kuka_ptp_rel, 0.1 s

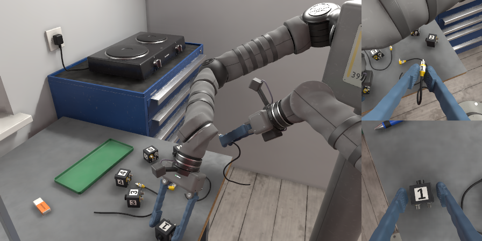R joints 62 28 -74 84 -152 76 14, 679 -87 32, 46 19 -87, 37 -93 0, 57. L joints 66 19 -79 118 -153 74 -7, 450 -158 174, 31 -66 -68, -95 -19 -26, 9. Camera 885 348 628, -43 -75 -51, -87 50 -1

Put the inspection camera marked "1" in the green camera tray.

R: GRIP(16.6)
L: GRIP(0.4)
